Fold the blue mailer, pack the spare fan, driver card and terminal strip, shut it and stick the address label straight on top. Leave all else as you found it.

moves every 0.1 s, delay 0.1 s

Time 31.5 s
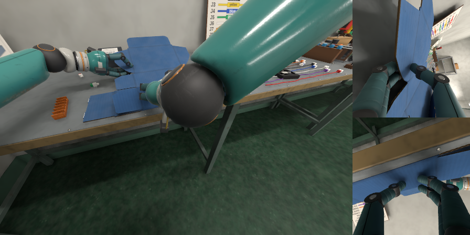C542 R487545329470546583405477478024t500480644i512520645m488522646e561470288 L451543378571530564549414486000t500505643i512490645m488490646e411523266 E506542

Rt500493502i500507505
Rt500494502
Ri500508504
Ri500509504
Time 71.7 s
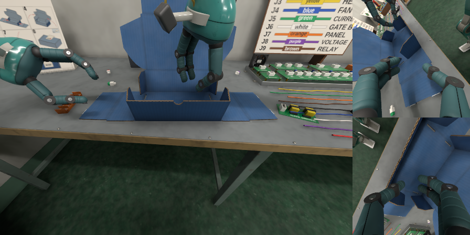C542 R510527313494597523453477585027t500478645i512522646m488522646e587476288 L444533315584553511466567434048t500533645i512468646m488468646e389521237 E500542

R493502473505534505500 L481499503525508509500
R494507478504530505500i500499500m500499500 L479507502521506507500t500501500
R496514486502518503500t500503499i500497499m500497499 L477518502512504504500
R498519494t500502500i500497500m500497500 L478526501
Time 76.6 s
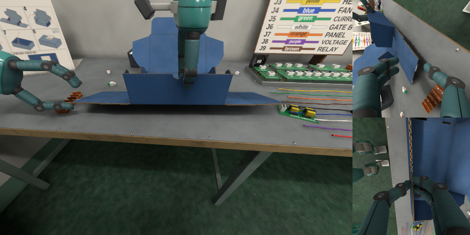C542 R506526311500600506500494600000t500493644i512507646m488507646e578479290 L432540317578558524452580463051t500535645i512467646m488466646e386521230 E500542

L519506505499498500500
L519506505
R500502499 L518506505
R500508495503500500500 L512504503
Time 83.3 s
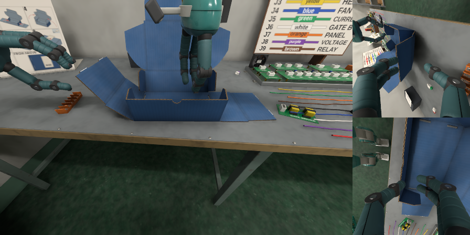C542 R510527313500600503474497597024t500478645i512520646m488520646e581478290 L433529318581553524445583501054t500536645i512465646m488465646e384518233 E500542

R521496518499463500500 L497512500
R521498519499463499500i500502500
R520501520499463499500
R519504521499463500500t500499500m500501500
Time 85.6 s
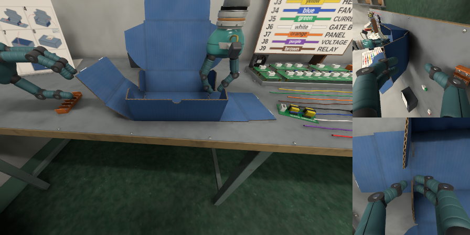C542 R530542334500600500400500501015t500483646i512516647m488516647e588479287 L432534318581553524445584501055t500537645i512464646m488465646e385520231 E500542

Rt500505500i500495500m500495500
Rt500505500i500495500m500494500
Rt500505500i500495500m500495500
Rt500505500i500495500m500494500
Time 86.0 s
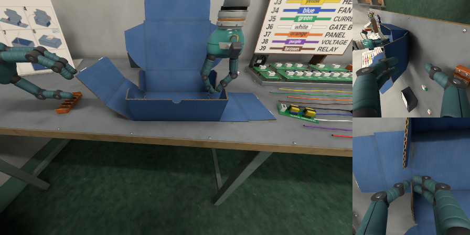C542 R530542334500600500400500501005t500489646i512510647m488510647e588479287 L432534318581553524445584501055t500537645i512464646m488465646e385520231 E500542

R498503499500504500500t500501499i500499499m500498499
R495508497499510500500t500508496i500495497m500493496
R492512497498515500500t500515491i500490494m500487493
R492512498498516499500t500521489i500486493m500483492
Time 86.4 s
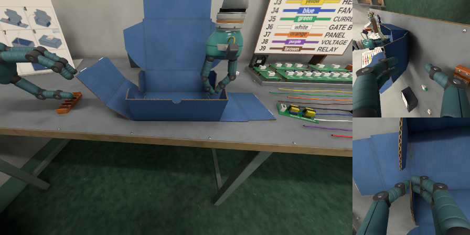C542 R529543334500600499400500507000t500491645i512507646m488508647e587480287 L432534318581553524445584501055t500537645i512464646m488465646e385520231 E500542

R493511498498516499500t500519490
R494511499498517499500
R494510500496516499500i500486493
R495509502493514499500
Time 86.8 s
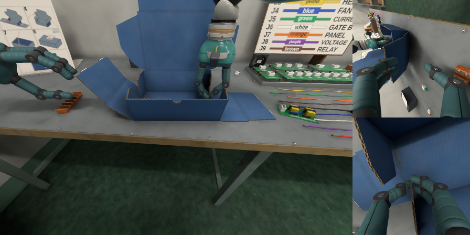C542 R525547333500600497405501531000t500493644i512506646m488507646e583483288 L432534318581553524445584501055t500537645i512464646m488465646e385520231 E500542

R496507503491513499500
R497506504491513498500
R498506503493510498500
R499506501496505499500
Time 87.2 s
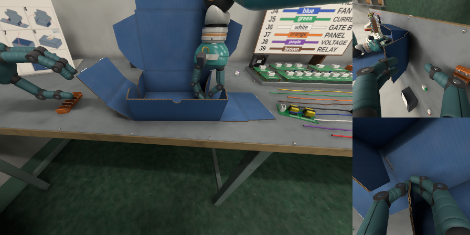C542 R523549334500599486413507548000t500492645i512506645m488507645e576485290 L432534318581553524445584501055t500537645i512464646m488465646e385520231 E500542

Rm500486495
hold
hold
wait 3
L514505502500499500500t500501500i500499500m500498500
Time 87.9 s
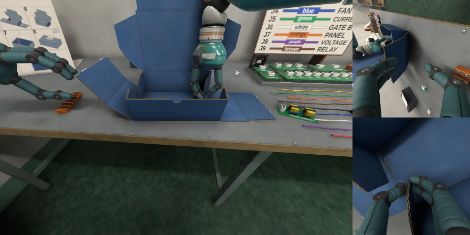C542 R522549334500599484415509552000t500492645i512505645m488507645e574485290 L432534318581553524445584501055t500537645i512464646m488465646e385520231 E500542

L527510503
L532505503500500501500
L531495503500500503500
L530488502499500504500
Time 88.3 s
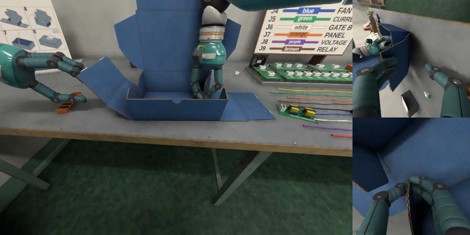C542 R522549334500599484415509552000t500492645i512505645m488507645e574485290 L441536318581554524445583500057t500538645i512464646m488463646e388523232 E500542

L530484502499501506500
L531485503500501508500
L532488503500500510500
L533493503500500511500i500499500
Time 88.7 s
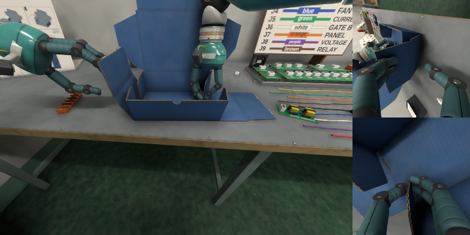C542 R522549334500599484415509552000t500492645i512505645m488507645e574485290 L454530319576561523437578500057t500538645i512464646m488463646e390521239 E500542

L533498504500500513500
L531506504500500517500
L526513503500500521500
Rt500520489m500487495 L519518503499500517500t500496500i500503500m500503500
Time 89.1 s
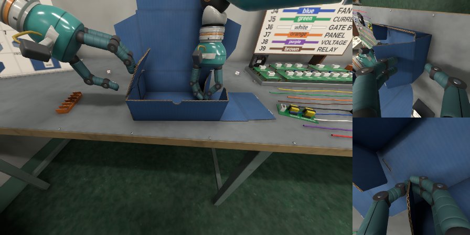C542 R522549334500599484415509552000t500492645i512505645m488507645e574485290 L468530321562575523423563500057t500538645i512464646m488463646e394517251 E500542

L514521503498501510500t500492499i500506500m500506500
L510519502498501507500t500486498i500510499m500510499
L507515502498501508500t500487498i500511499m500511499
L504512502499500511500t500496499i500505500m500504499
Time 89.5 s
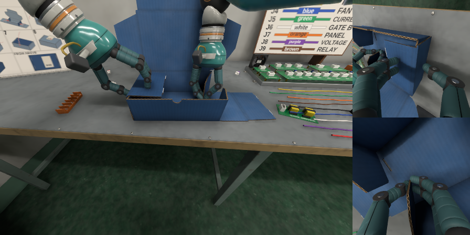C542 R522549334500599484415509552000t500492645i512505645m488507645e574485290 L474537321547586520412548500046t500531645i512468645m488468646e399515259 E500542

L503509501500500512500t500505502i500500502m500499501
L502506501500500508500
Lt500506502
L500501501500500501500t500503501i500501501
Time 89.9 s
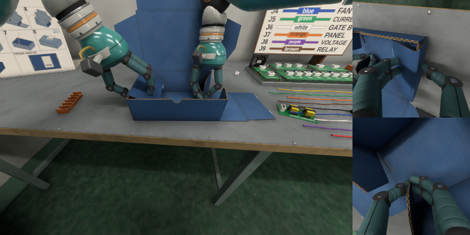C542 R522549334500599484415509552000t500492645i512505645m488507645e573485290 L475541322535592519406535500043t500530645i512469646m488471646e402513263 E500542

R502506500 Lt500501500
Rm500488496 L500501501t500499499
Li500502500
Lt500499500i500503500
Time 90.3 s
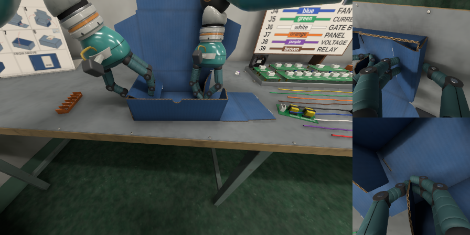C542 R522549334500599484415509552000t500492645i512505645m488507645e574485290 L475541322534592520406535500046t500532646i512469647m488471647e403513264 E500542

hold
hold
hold
hold
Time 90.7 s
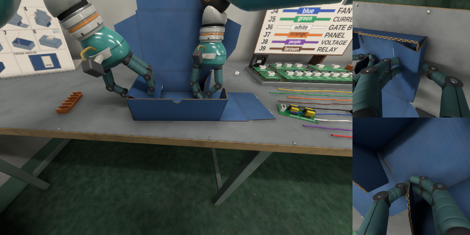C542 R522549334500599484415509552000t500492645i512505645m488507645e574485290 L475541322534592520406535500044t500531646i512470647m488471647e403513264 E500542

Li500503499
R502506500501500500500t500510495i500493497m500494499
R502505500504499500500t500499500i500499500m500499500
R503504499506499500500t500499500i500502500m500501500
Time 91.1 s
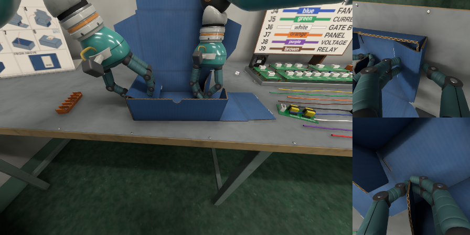C542 R522549334500599486415508552000t500491645i512505645m488507645e574485290 L475541322534592520406535500043t500531646i512471646m488471647e403513264 E500542

R503503500506498501500t500498500i500503500m500503500 Li500501500
R503501500507498501500t500501499i500502500m500501500e513497497
R503499499507498500500t500499499i500502500m500502500
R504494498508493500500t500492500i500509500m500509501 Li500500501
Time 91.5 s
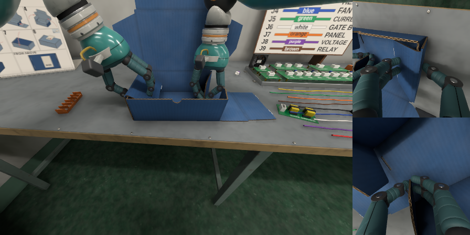C542 R523549334500600496413502550002t500489645i512508646m488509645e580485289 L475541322534592520406535500043t500531646i512471646m488471647e403513263 E500542

R506488497509485500500t500490500i500510501m500512501
R508481496509479499500t500491501i500510501
R510475496509477498500t500494501i500508501m500506501 Li500501500
R510470497506478498500m500503500
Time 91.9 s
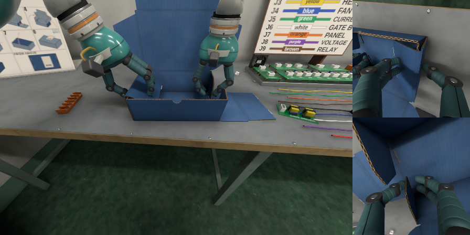C542 R526543332500600510404498528021t500480645i512517646m488520646e587481287 L475541322534592520406535500044t500531646i512470647m488471647e403513263 E500542

R509465498502482499500t500498500i500504500 Li500501499
R510468498498493503500t500497500i500504500m500503500
R512476496493509510500
R515485495490520516500t500496500i500504500m500504500 Li500501500
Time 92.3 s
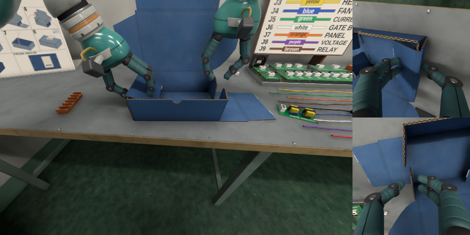C542 R530529331496599512401495511029t500477646i512522647m488522646e595473285 L475541322534592520406535500044t500531646i512470646m488471647e403513263 E500542

R517492495488525519500e529504483
R518496494488527520500t500497500i500503500m500503500e531506479
R518497494488528520500t500498500
R518498494487527520500t500497500i500503500m500503500
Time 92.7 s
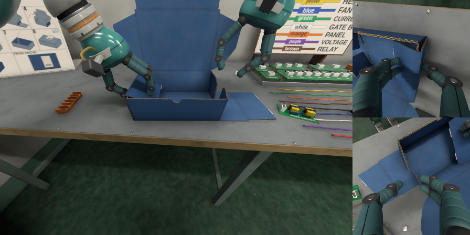C542 R537525328470595501417474548036t500473646i512526647m488526646e607474278 L475541322534592519406535500044t500531646i512470646m488471647e403513263 E500542

R518501495485526520500
R517502496483525519500t500497500i500504500m500504500
R517504497481524519500 Li500502500
R517506497480523519500t500497500i500503500m500503500 Lt500499500
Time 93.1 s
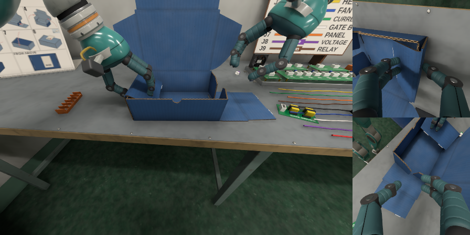C542 R544524326444582497451470582042t500470646i512529647m488529646e618479267 L475541322534592520406535500044t500531646i512470646m488471647e403513263 E500542

R517507497479522519500i500502500
R517507497479522519500t500497500i500503500m500503500
R516507496479522519500
R512506497484518515500t500498500e509510481
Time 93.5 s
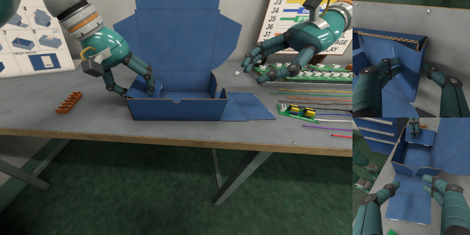C542 R551526325421562496488490599047t500467646i512532647m488532646e623486258 L475541322534592519406535500044t500531646i512470646m488471647e403513263 E500542

R506503499
R501501500499502502500 Li500502500
hold
Lt500499499
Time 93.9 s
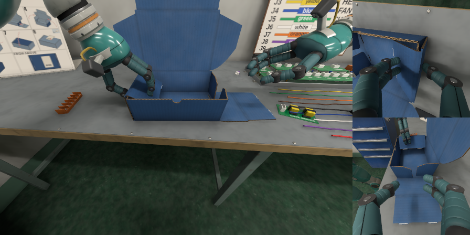C542 R553527324415553500500500600050t500466646i512533647m488533646e626489253 L475541322534592519406535500044t500531646i512470646m488471647e403513263 E500542

hold
R500500500t500496501i500504501m500504501 Li500503500
Rt500478502i500522502m500522502 Li500503501
Rt500455495i500546496m500547496
Rt500443484i500555488m500555488
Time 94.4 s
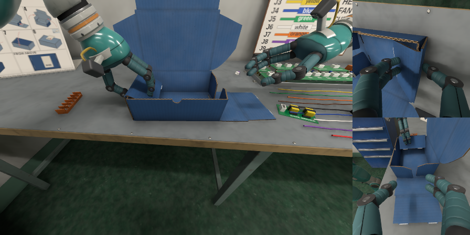C542 R553527324415553500500500600088t500447647i512552649m488552649e626489253 L475541322534592519406535500043t500531645i512471647m488471647e403513263 E500542

Rt500452479i500545483m500546483 Li500502500
Ri500531483m500530483
Rt500487491
Rt500492494 Lt500499500
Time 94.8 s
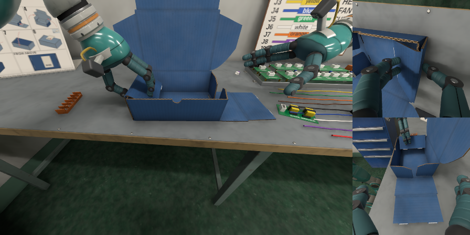C542 R553527324415553500500500600126t500405632i512598633m488597632e626489253 L475541322534592519406535500043t500531645i512471647m488471647e403513263 E500542

Lt500499501i500501499
Rt500498497
R493507501i500500499
R480519502
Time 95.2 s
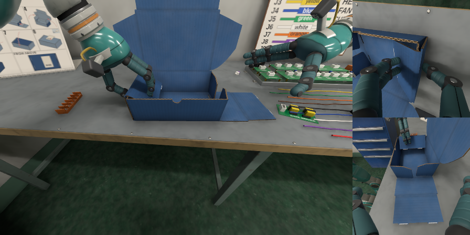C542 R553527325415553501500500600126t500398626i512602629m488602629e626489253 L475541322534592519406535500043t500531646i512470647m488471647e403513263 E500542

R471527503499500500500
R468528503
R468523503
R468518502 Lt500500499
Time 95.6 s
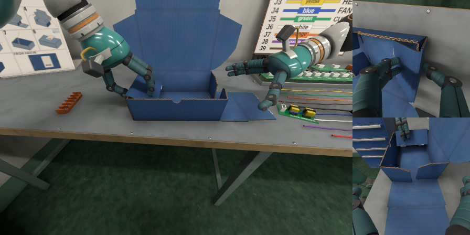C542 R540538326415553500500501600126t500398626i512601630m488602629e620496257 L475541322534592519406534500043t500531646i512470646m488471647e403513263 E500542

R469513501
R469512501e487506510
R476508501
R489503500 Li500502500
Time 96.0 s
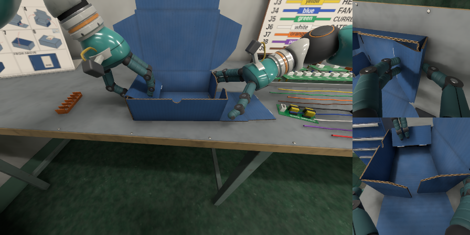C542 R527544326415553500500500600126t500398625i512601630m488602629e613500261 L475541322534592519406534500044t500531645i512470646m488471647e403513263 E500542

R497501499
Ri500502499
Lt500498500
Rt500501501i500498501m500499501
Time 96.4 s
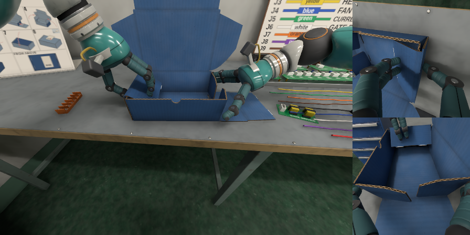C542 R526544326415553500501500600126t500398625i512603628m488602629e612501262 L475541322534592519406535500044t500532645i512471646m488471647e403513263 E500542

Rt500504504i500494505m500497503
hold
Ri500496503m500497502
Rt500501500i500497502m500499500 Lt500498500
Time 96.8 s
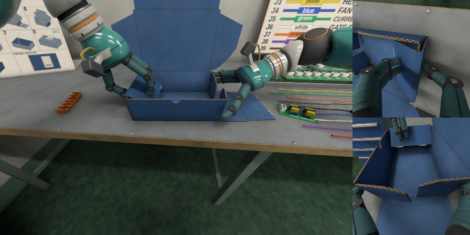C542 R526544326415553501501500600126t500401629i512601629m488600631e612501262 L475541322534592519406534500044t500532645i512471646m488471647e403513263 E500542

Rt500500499 Li500501500
Rt500502501i500499500m500502498
Rt500505504i500498501m500500501
Rt500506505i500498502m500498501 Lt500497500
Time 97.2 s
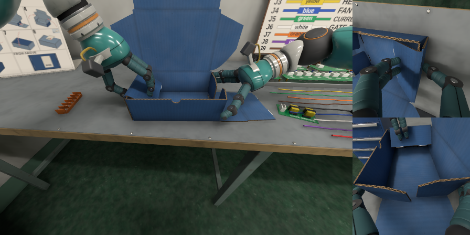C542 R526544326415553501501500600126t500402629i512599631m488599631e612501262 L475541322534592519406534500044t500531646i512470646m488471647e403513263 E500542

Rm500498502
Rt500503502i500498501m500498501
Rt500502502i500496503m500498501
hold
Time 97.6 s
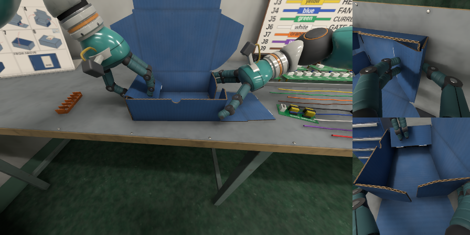C542 R526544326415553501501500600126t500408633i512599631m488597632e612501262 L475541322534592519406534500043t500531646i512470647m488471647e403513263 E500542

Rt500502501m500498501
Rt500503502i500495503m500498501
Rm500498501
Ri500495503
Rt500502501i500496503m500498501
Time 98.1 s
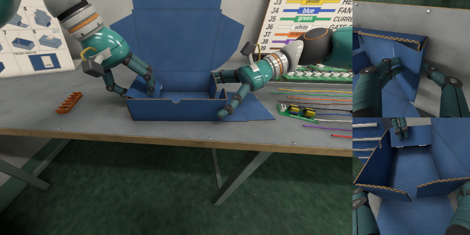C542 R526544326415553501501500600126t500411636i512596632m488594634e612501262 L475541322534592519406534500044t500531646i512470647m488471647e403513263 E500542

Rt500502501i500496502m500498501
R499500500i500496503
Rt500501501
Rt500502502m500499501
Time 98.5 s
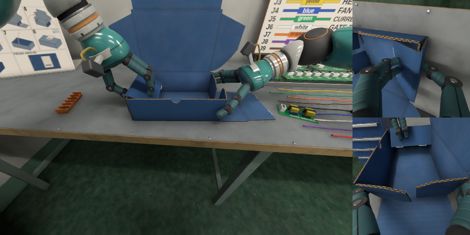C542 R526544326415553501501500600126t500412636i512594633m488592635e612501262 L475541322534592519406534500044t500531646i512470647m488471647e403513263 E500542

Lt500498499
R499500501t500503502i500495503m500498501
Ri500494503m500497501 Li500502500
Rt500503502m500497501
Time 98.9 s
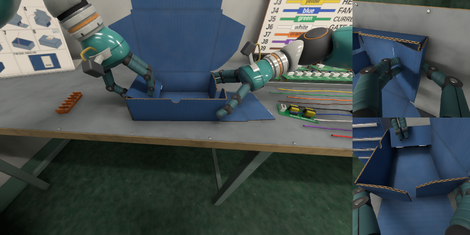C542 R526544327415553500501500600126t500413638i512594634m488591636e612501262 L475541322534592519406534500044t500531645i512470647m488471647e403513263 E500542

hold
Ri500497502m500498501
Rt500504502i500497502m500497502 Li500503500
Rt500504502i500496503m500496502
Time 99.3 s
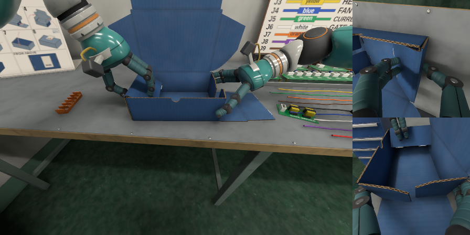C542 R526544327415553500501501600126t500414639i512592635m488589636e612501262 L475541322534592519406534500044t500531645i512470647m488471647e403513263 E500542

Rt500505503i500495504m500495503
Ri500494504m500495503
Rt500505502i500493504m500494503 Lt500497500
Rt500506503i500492505m500493504
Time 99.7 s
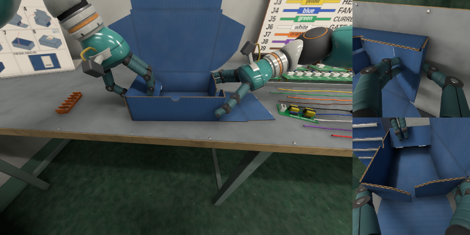C542 R526544327415553500501500600126t500417640i512591635m488588637e612501262 L475541322534592519406534500044t500531645i512470647m488471647e403513263 E500542

Rt500507503m500492504
R499501499i500492505m500491505 L500501500500500503500t500496499i500504499m500502499
Rt500508504 L500503499500500508500t500490498i500508498m500507499
L500505499500500512500t500492498m500506499
L500505499500500513500t500495499i500505499m500503500
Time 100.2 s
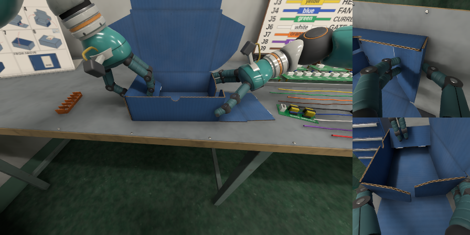C542 R526544327415553501501500600126t500417640i512590636m488587638e612501262 L474542321527594519404527500039t500529645i512472646m488474646e405511266 E500542

L500504500500501512500i500504500m500501500
L500504500500501512500t500495500i500506500m500503500
L499504500500500509500t500495499
L498504500t500494499i500506499m500504499
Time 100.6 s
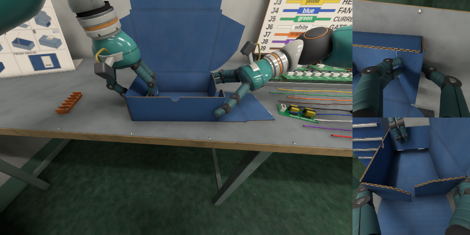C542 R526544327415553501501500600126t500417640i512590636m488587638e612501262 L474543321511597519401511501034t500526644i512475646m488476646e408509270 E500542

Rt500507503m500490505 L497503500500500499500t500493499i500506499m500504499
L495502499500500495500t500493499i500507499m500505499
L494501499500500492500t500493498i500508498m500505499
L494500500500500491500t500493498i500510498m500506499e489508487
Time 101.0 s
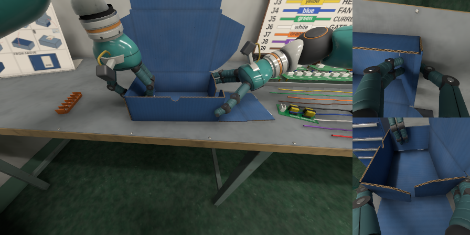C542 R526544327415553501501500600126t500417640i512590636m488587638e612501262 L473544321511597519401511500026t500521644i512477646m488479645e407509270 E500542

L495500501500500493500t500493498i500510497m500507498
L498500501500500496500t500493498i500510497m500508498
Lt500493498i500509497m500508498
Lt500492498i500509498m500508498
